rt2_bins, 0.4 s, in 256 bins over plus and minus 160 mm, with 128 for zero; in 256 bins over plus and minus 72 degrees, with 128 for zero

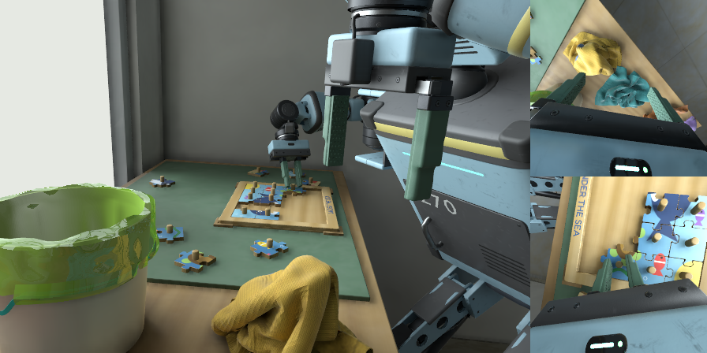R 218 -453 41, 9 53 -85, 99 -17 0, 25. L 507 187 261, 0 0 -100, 0 100 0, 110. Base. Camera 757 473 348, -42 -87 -26, -90 43 4

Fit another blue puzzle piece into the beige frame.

0 128 128 135 128 128 128 178 128 128 128 128 128 128 0 128 128 128
